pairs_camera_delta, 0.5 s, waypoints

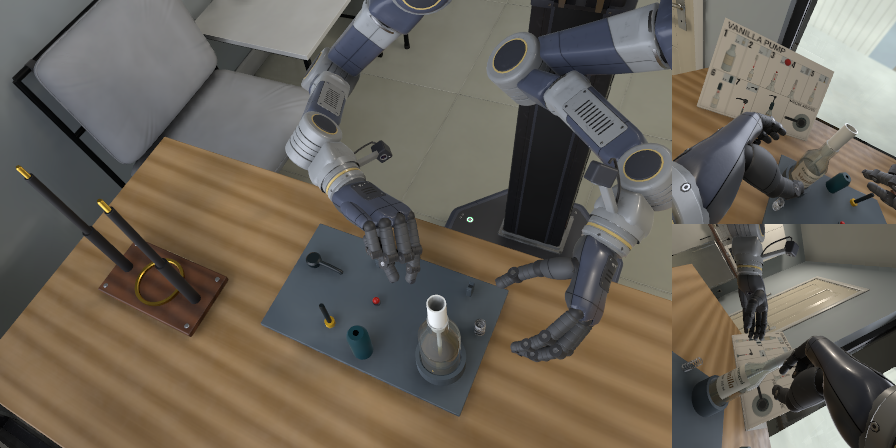R 89 68 736, 24 97 10, 55 -5 -84, 9, tips 15 30 124, 16 63 125, 6 43 75, -10 41 66, -22 39 59. L 231 116 696, -75 41 52, -7 -83 55, 76, tips 15 -1 124, 21 -92 126, 4 -93 125, -12 -93 122, -28 -94 108. Base. Camera 842, -19 -53 -83

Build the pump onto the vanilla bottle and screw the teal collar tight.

R: position x=-26 y=-2 z=+47 rotation rx=+17.1 ry=+33.7 rz=-2.3 grip=+1 thumb thumb_x=+0 thumb_y=-1 thumb_z=+0 index index_x=+0 index_y=+1 index_z=+0 middle middle_x=+0 middle_y=+0 middle_z=+0 ring ring_x=+0 ring_y=+0 ring_z=+0 little little_x=+0 little_y=+0 little_z=+0 | L: position x=+0 y=+0 z=+0 grip=-1 thumb thumb_x=+0 thumb_y=+0 thumb_z=+0 index index_x=+0 index_y=+0 index_z=-1 middle middle_x=+0 middle_y=+0 middle_z=+0 ring ring_x=+0 ring_y=+0 ring_z=+0 little little_x=+0 little_y=+0 little_z=+0 | base forward=+0 left=+0 turn_left=+0.0
